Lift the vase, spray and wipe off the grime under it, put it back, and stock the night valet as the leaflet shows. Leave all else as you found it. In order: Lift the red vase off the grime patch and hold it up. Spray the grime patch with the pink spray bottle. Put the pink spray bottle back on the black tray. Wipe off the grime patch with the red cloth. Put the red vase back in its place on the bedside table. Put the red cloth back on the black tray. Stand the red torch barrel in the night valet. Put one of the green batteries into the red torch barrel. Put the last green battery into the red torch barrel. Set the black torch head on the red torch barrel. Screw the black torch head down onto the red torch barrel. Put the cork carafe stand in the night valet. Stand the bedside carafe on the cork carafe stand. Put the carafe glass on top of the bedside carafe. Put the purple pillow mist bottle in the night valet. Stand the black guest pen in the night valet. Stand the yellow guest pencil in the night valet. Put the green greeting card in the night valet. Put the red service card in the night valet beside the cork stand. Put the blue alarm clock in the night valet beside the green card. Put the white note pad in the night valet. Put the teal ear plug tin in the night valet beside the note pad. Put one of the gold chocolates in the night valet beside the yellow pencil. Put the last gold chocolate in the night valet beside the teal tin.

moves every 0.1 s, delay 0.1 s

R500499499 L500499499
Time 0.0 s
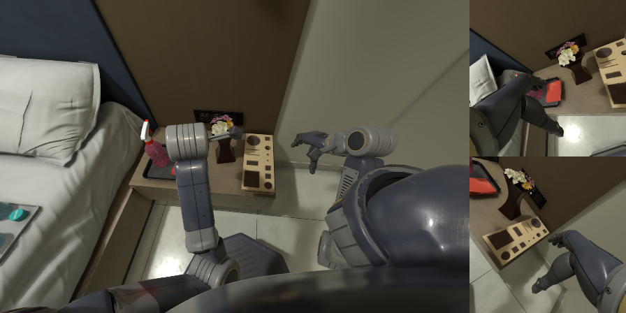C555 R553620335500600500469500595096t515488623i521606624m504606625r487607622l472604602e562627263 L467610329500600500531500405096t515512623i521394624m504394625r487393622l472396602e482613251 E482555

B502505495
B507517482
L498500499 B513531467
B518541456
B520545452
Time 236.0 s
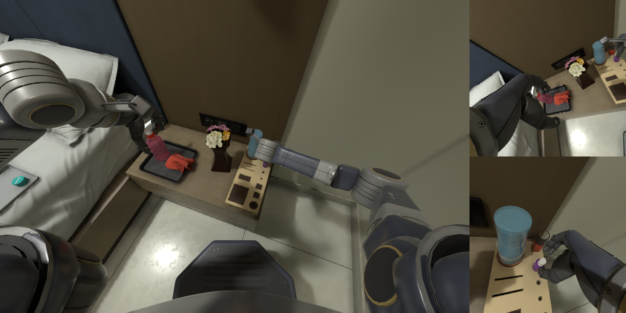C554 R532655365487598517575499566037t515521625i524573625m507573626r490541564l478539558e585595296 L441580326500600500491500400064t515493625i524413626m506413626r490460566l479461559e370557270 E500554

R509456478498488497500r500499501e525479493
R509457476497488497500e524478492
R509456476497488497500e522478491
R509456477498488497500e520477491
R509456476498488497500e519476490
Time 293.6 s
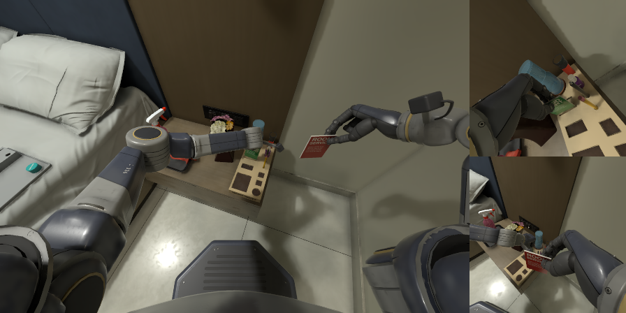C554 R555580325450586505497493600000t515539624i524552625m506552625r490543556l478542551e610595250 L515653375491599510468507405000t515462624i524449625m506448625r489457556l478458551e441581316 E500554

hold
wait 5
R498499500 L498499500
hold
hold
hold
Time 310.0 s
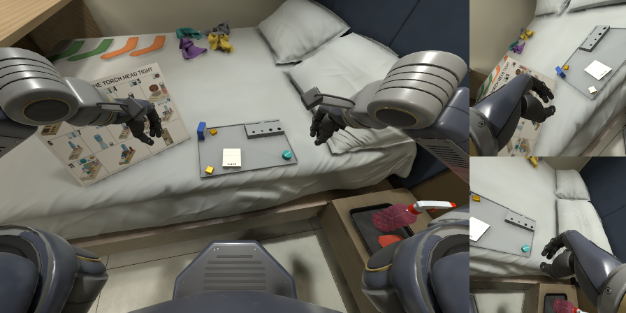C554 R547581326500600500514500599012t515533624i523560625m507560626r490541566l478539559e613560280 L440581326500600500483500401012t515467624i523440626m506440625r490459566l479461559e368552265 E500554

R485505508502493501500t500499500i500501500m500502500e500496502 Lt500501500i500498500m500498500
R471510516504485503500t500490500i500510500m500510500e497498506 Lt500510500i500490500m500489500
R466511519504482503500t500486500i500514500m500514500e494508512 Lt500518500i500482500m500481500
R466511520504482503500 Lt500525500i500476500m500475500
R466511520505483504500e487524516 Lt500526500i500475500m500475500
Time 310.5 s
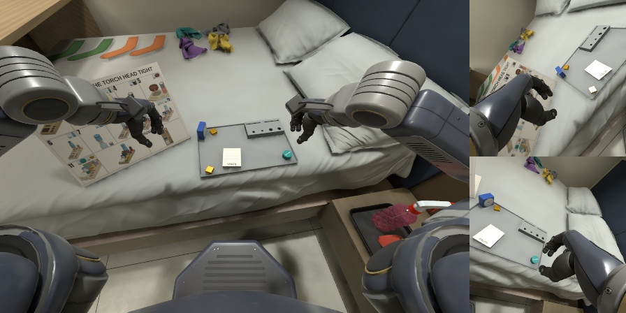C554 R535585333496600504493495600032t515523625i523571626m507571626r490541566l478539559e611561283 L440580326500600500483500401037t515479625i523427626m506426625r490459566l479461559e369552265 E500554

R466512519505483504500 Lm500483500
R467512519505482504500
R467511520505482504500
R466511520505483504500
R466512519505483504500
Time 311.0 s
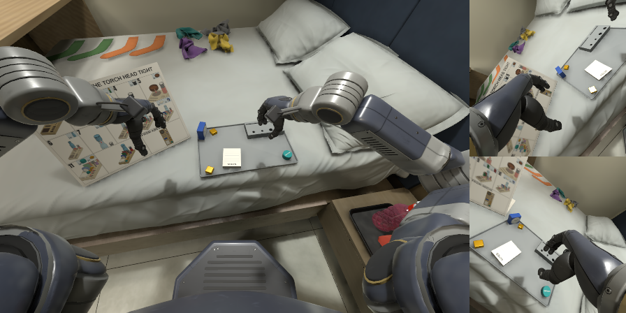C554 R516591345487599510461486591040t515519624i523574625m507574626r490541566l478539559e604572291 L440580326500600500483500401081t515501624i523406626m507406625r490459566l479461559e369552265 E500554

R467512519505482504500e485512511
R467511520505482504500e484509512
R467511520505483504500e482510513
R467512520505483504500
R466511520505482504500
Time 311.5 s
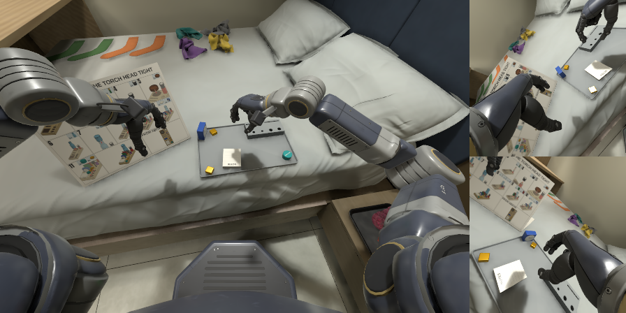C554 R497598356477597512435476572040t515519624i523574625m507574626r490541566l478539559e595578298 L440581326500600500483500401081t515501624i523406626m507405625r490459566l479461559e369552265 E500554

R466511520505482504500
R467511520505483504500
R467511521505483504500
R467511521505483503500
R467511520505483503500
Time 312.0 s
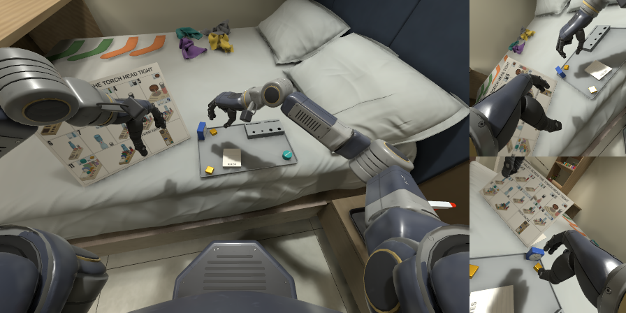C554 R478605368467594510417466544040t515519624i523574625m507574626r490541566l478539559e580584307 L440581326500600500483500401081t515501624i523406626m507405625r490459566l479461559e369552265 E500554

R467511520505483504500
R468513520505483504500
R473519517504485503500
R480524513503489502500
R490519507503495501500
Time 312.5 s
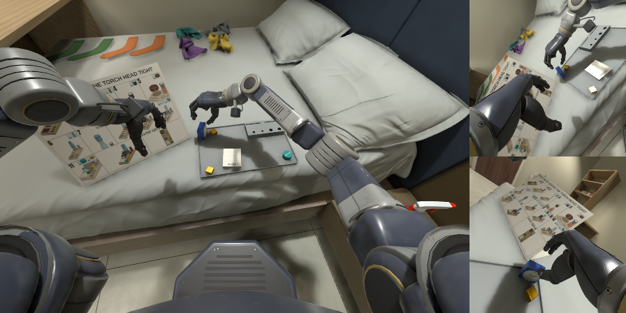C554 R461614378459591505410459515040t515519624i523574625m507574626r490541566l478539559e555585314 L440581326500600500483500401081t515501624i523406626m507405625r490459566l479461559e369552265 E500554

R499509501
R502502499501500500500
R502500500500500500500
hold
hold
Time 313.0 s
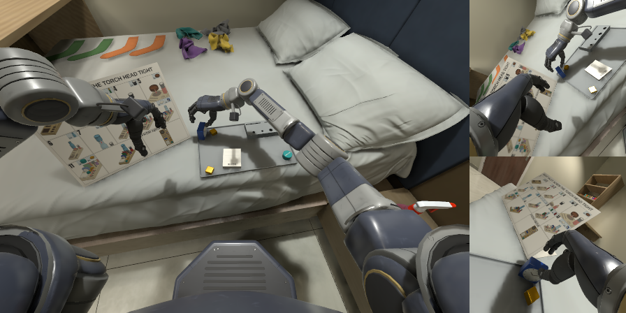C554 R459618379458591505410458511040t515519624i523574625m507574626r490541566l478539559e549586314 L440581326500600500483500401081t515501624i523406626m507405625r490459566l479461559e369552265 E500554

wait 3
R501499498 L502499499
Re502498501
hold
hold
R501499499
R501501499
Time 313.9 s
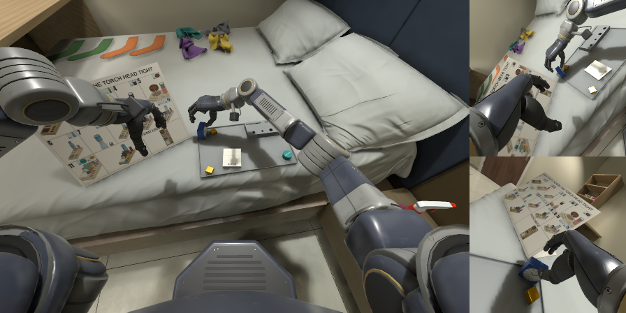C554 R459617379458591505410458511040t515519624i523574625m507574626r490541566l478539559e549585314 L441581326500600500483500401081t515501624i523406626m507405625r490459566l479461559e369552265 E500554

R500507499
R499514500
R499516500
R500514499
R501509499
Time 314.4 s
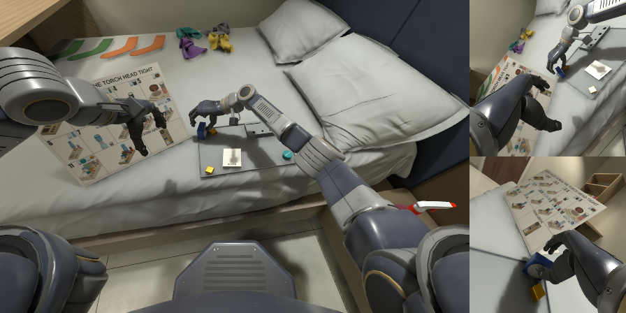C554 R459624379458591505410458511040t515519624i523574625m507574626r490541566l478539559e547587314 L441581326500600500483500401081t515501624i523406626m507405625r490459566l479461559e369552265 E500554

R501505499
R501501499500501500500
hold
R501499499
Rt500505500i500496500m500495500
Rt500506500i500495500m500494500
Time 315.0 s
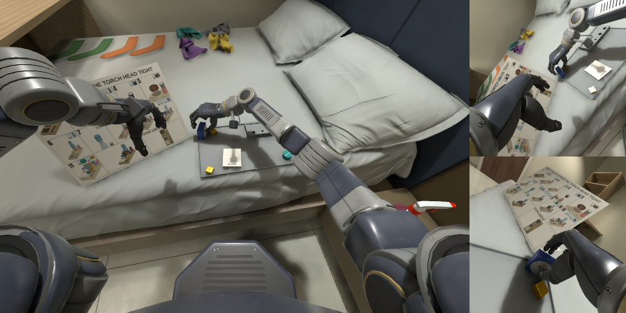C554 R459626379458591506410458512040t515519624i523574625m507574626r490541566l478539559e547589313 L441581326500600500483500401081t515501624i523406626m507405625r490459566l479461559e369552265 E500554

Ri500495500m500494500
Rt500505500i500495500m500494500
Rt500504500i500495500m500494500
Rt500499500i500495500m500499499
Ri500494500
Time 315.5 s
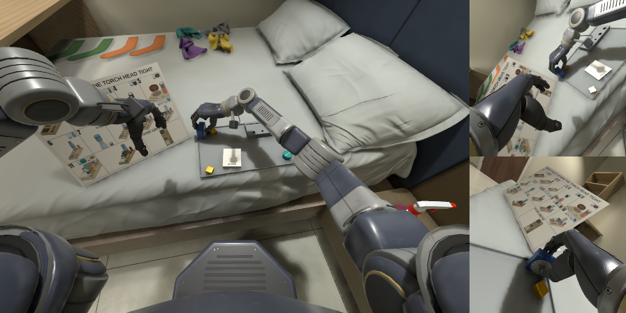C554 R459626379458591506410458512027t515524625i524567626m507567626r490541566l478539559e547589313 L441581326500600500483500401081t515501624i523406626m507405625r490459566l479461559e369552265 E500554

Rt501505499i500498500m499496499
Rt502515497i499496498m499492498r500500498l501500499
Rt502522494i499493497m499489497r500500497l501500497
Rt502523493i499491497m500490496
Rm500490496r500500497
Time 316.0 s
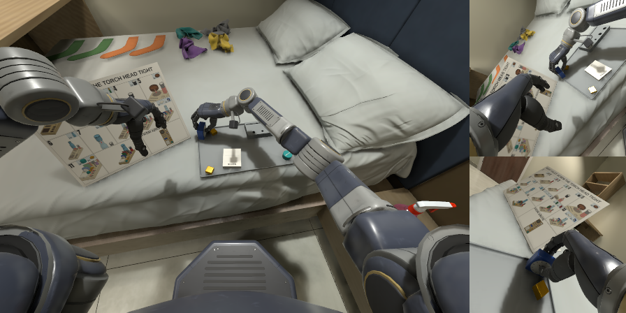C554 R459626379458591506410458512024t515525624i523564625m506564625r490541565l479539558e547589313 L441581326500600500483500401081t515501624i523406626m507405625r490459566l479461559e369552265 E500554

Rr500500497l500500498
Rt502521494l501501498
Rr500500497l501501498
Rr500500497l500501498
hold
R500499499t503521494m499489496r500501497l500500498
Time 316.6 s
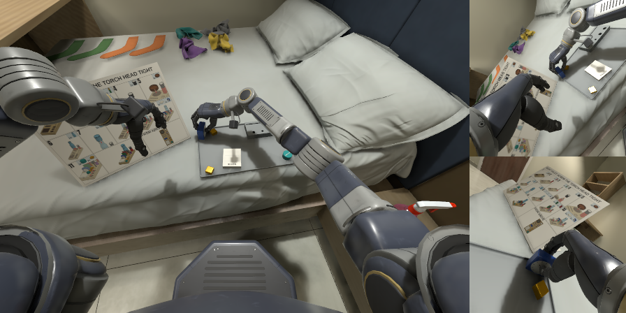C554 R459626379459591506410458512023t514526624i524564625m507564625r491540559l479541553e547588313 L441581326500600500483500401081t515501624i523406626m507405625r490459566l479461559e369552265 E500554

hold
hold
R500489498r499501499l500501499
R502479497
R514475492500504501500e528499498
R527476484500509500500 L501500499
